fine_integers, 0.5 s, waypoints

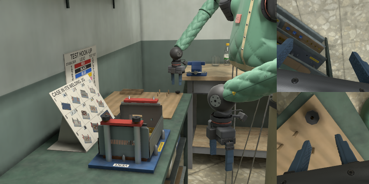R 253 -709 96, 0 0 -100, -64 77 0, 47. L 453 455 103, 0 0 -100, 0 100 0, 110. Base. Camera 871 1358 583, -16 -96 -24, -98 18 -4
25295,-70900,9644,-10610,29553,64,4659,45332,45454,10295,4,-31394,-32,11000,0,0,0

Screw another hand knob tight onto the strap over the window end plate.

23314,-74785,5780,-11574,29185,-38,4659,45401,45390,10316,4,-31394,-22,11000,1,0,2
